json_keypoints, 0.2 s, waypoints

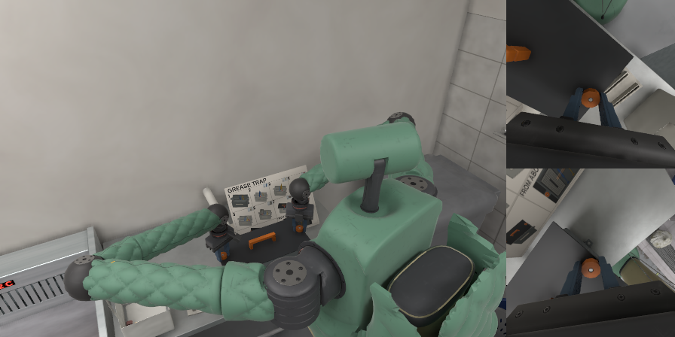R 508 -212 178, -1 0 -100, -76 -65 0, 31. L 599 120 181, -1 0 -100, -12 99 0, 30. Base. Camera -332 631 1304, 66 -49 -56, -63 -78 -6
{"right": {"points": [508.9, -213.0, 298.1, 527.4, -196.0, 178.1, 488.8, -228.8, 178.2]}, "left": {"points": [600.5, 120.4, 300.9, 596.5, 145.2, 180.9, 602.4, 95.6, 180.8]}, "base": [0.0, 0.0, 0.000]}

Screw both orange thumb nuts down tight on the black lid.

{"right": {"points": [509.4, -210.3, 297.7, 518.4, -208.5, 177.7, 498.9, -213.0, 177.8]}, "left": {"points": [599.9, 119.8, 300.8, 602.2, 128.7, 180.8, 595.8, 109.8, 180.9]}}
